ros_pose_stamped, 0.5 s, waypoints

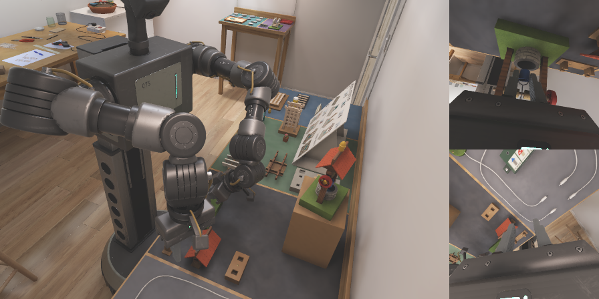R 551 -380 250, 0 0 -100, -34 -94 0, 37. L 394 -91 85, -66 -12 -74, 18 -98 0, 22. Base. Camera 809 -685 823, -41 69 -60, 83 55 6
right_pose: {position: {x: 0.5508, y: -0.3803, z: 0.2503}, orientation: {x: 0.985, y: -0.173, z: 0.001, w: 0.002}}
right_gripper: {position: 0.0368}
left_pose: {position: {x: 0.3942, y: -0.0907, z: 0.0845}, orientation: {x: 0.930, y: 0.084, z: -0.357, w: 0.033}}
left_gripper: {position: 0.0225}
base: {forward: 0.0000, left: 0.0000, turn_left: 0.000}

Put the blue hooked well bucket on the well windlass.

right_pose: {position: {x: 0.5508, y: -0.3802, z: 0.2504}, orientation: {x: 0.985, y: -0.173, z: 0.001, w: 0.002}}
left_pose: {position: {x: 0.3919, y: -0.0907, z: 0.0749}, orientation: {x: 0.930, y: 0.083, z: -0.358, w: 0.033}}
left_gripper: {position: 0.0178}
